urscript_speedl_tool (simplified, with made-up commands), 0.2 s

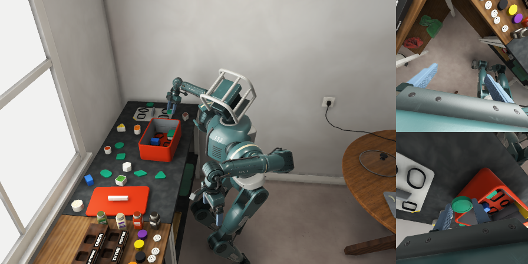R -219 1195 1937, -28 94 -22, 63 0 -78, 46. L 34 983 844, 0 100 0, -39 0 92, 110. Base. Camera 1351, -1 58 81, 100 2 0

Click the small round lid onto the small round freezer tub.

right: speedl(in_tool([-0.261, -0.028, 0.049, 0.08, 0.02, 0.23]), a=5)
right: rq_move(172)
left: speedl(in_tool([0.000, 0.000, 0.000, 0.00, 0.00, 0.00]), a=5)
left: rq_move(0)
set_base([0.000, 0.000, 0.00])
